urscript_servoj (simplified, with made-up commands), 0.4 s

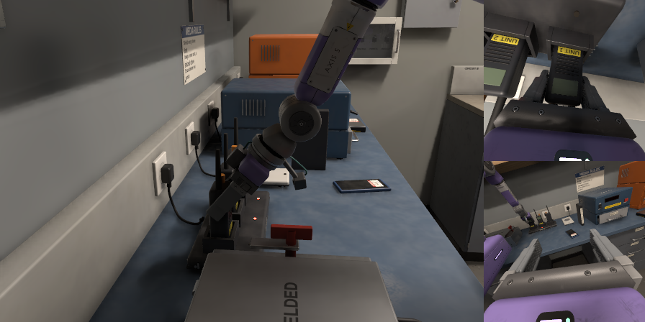R joints 28 45 4 118 68 69 18, 407 -74 276, 17 98 -7, 98 -17 -5, 94. L joints 69 40 -13 97 19 -17 -6, 124 754 117, 0 65 -76, -100 0 0, 60. Torso joints 393. Camera -557 631 446, 94 11 -33, 11 -99 -1
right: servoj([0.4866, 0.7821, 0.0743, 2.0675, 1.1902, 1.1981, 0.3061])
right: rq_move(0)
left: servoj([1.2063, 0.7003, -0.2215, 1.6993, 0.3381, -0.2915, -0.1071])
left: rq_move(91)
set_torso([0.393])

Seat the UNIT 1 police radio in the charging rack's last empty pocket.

left: servoj([1.2074, 0.7004, -0.2202, 1.6994, 0.3370, -0.2925, -0.1064])
left: rq_move(32)
